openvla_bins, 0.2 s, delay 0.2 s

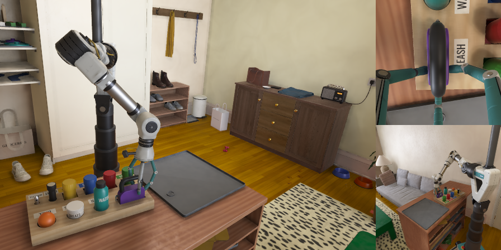R -201 269 1136, -17 94 30, -3 -31 95, 35, tips 0 -25 199, 23 12 199, -18 10 198. Base. Camera 738, 8 -93 -35

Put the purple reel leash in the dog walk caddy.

128 126 127 128 128 128 52 127 112 133 147 146 137 120 134 130 128 128 128
